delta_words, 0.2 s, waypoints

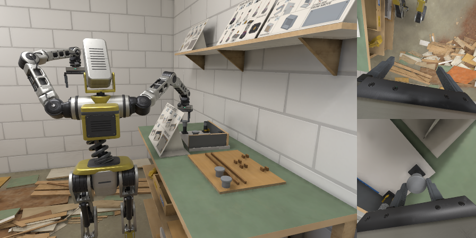R 54 408 1753, 0 100 0, -95 0 31, 48. L -652 125 1504, 0 100 0, -96 0 -28, 110. Base. Camera 1371, 0 22 98, 100 -1 0

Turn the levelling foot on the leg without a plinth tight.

R left 1 down 1 tipleft 1 open 15 L right 0 B500500500
